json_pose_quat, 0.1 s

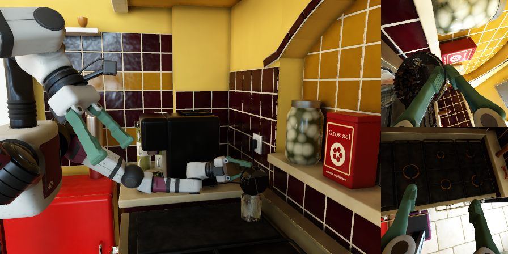R 295 -298 1297, 57 -22 -79, -36 -93 0, 100. L 730 104 1108, 82 -55 18, -11 16 98, 1. Camera 334 -797 1409, 20 97 -16, 98 -20 0
{"right": {"position": [0.295, -0.298, 1.297], "rotation": [0.059, 0.929, -0.176, 0.319], "gripper": 0.100}, "left": {"position": [0.730, 0.104, 1.108], "rotation": [0.689, 0.555, 0.323, 0.338], "gripper": 0.001}}

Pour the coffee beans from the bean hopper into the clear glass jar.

{"left": {"position": [0.729, 0.105, 1.109], "rotation": [0.692, 0.549, 0.326, 0.338], "gripper": 0.000}}
